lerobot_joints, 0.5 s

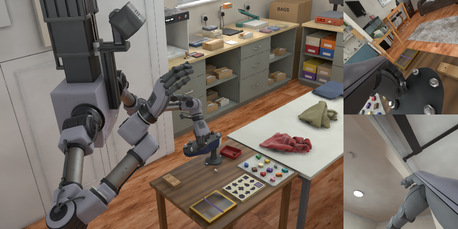R joints 14 71 139 -41 -36 125, 429 -271 830, 91 40 9, 0 -23 97, 96, tips 15 -12 123, 26 105 124, 5 106 125, -16 106 122, -40 102 103. L joints 0 42 103 74 -80 -59, 420 381 190, 0 1 -100, -38 93 0, 7, tips 16 -35 124, 22 -62 125, 5 -53 124, -12 -43 56, -28 -40 51. Torso joints 579. Base. Camera 514 -1243 1232, -13 88 -46, 99 11 -7
{"right_j1.pos": 14.2, "right_j2.pos": 71.0, "right_j3.pos": 138.6, "right_j4.pos": -40.5, "right_j5.pos": -35.6, "right_j6.pos": 124.6, "right_grip.pos": 100, "right_thumb_x.pos": 15.0, "right_thumb_y.pos": -12.1, "right_thumb_z.pos": 123.1, "right_index_x.pos": 25.9, "right_index_y.pos": 105.5, "right_index_z.pos": 124.4, "right_middle_x.pos": 5.0, "right_middle_y.pos": 106.4, "right_middle_z.pos": 125.3, "right_ring_x.pos": -16.1, "right_ring_y.pos": 106.2, "right_ring_z.pos": 121.7, "right_little_x.pos": -39.7, "right_little_y.pos": 102.0, "right_little_z.pos": 103.2, "left_j1.pos": 0.3, "left_j2.pos": 42.3, "left_j3.pos": 102.6, "left_j4.pos": 74.4, "left_j5.pos": -80.1, "left_j6.pos": -59.3, "left_grip.pos": 7, "left_thumb_x.pos": 16.3, "left_thumb_y.pos": -35.2, "left_thumb_z.pos": 124.3, "left_index_x.pos": 21.7, "left_index_y.pos": -61.7, "left_index_z.pos": 125.4, "left_middle_x.pos": 5.0, "left_middle_y.pos": -52.9, "left_middle_z.pos": 124.5, "left_ring_x.pos": -11.8, "left_ring_y.pos": -42.8, "left_ring_z.pos": 55.5, "left_little_x.pos": -27.7, "left_little_y.pos": -40.1, "left_little_z.pos": 50.8, "t1.pos": 579.1, "forward.pos": 0.0, "left.pos": 0.0, "turn_left.pos": 0.0}

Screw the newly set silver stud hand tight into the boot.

{"right_j1.pos": 15.1, "right_j2.pos": 68.5, "right_j3.pos": 139.2, "right_j4.pos": -38.0, "right_j5.pos": -34.6, "right_j6.pos": 120.3, "right_grip.pos": 100, "right_thumb_x.pos": 15.0, "right_thumb_y.pos": -12.0, "right_thumb_z.pos": 123.1, "right_index_x.pos": 25.9, "right_index_y.pos": 105.4, "right_index_z.pos": 124.4, "right_middle_x.pos": 5.0, "right_middle_y.pos": 106.3, "right_middle_z.pos": 125.3, "right_ring_x.pos": -16.1, "right_ring_y.pos": 106.2, "right_ring_z.pos": 121.8, "right_little_x.pos": -39.7, "right_little_y.pos": 102.0, "right_little_z.pos": 103.2, "left_j1.pos": 3.0, "left_j2.pos": 41.2, "left_j3.pos": 100.0, "left_j4.pos": 76.8, "left_j5.pos": -85.7, "left_j6.pos": -66.0, "left_grip.pos": 0, "left_thumb_x.pos": 15.1, "left_thumb_y.pos": -41.8, "left_thumb_z.pos": 123.0, "left_index_x.pos": 21.7, "left_index_y.pos": -57.7, "left_index_z.pos": 124.6, "left_middle_x.pos": 5.0, "left_middle_y.pos": -51.6, "left_middle_z.pos": 124.7, "left_ring_x.pos": -11.6, "left_ring_y.pos": -42.4, "left_ring_z.pos": 55.8, "left_little_x.pos": -27.4, "left_little_y.pos": -39.8, "left_little_z.pos": 51.2, "t1.pos": 579.3, "forward.pos": 0.0, "left.pos": 0.2, "turn_left.pos": 0.0}
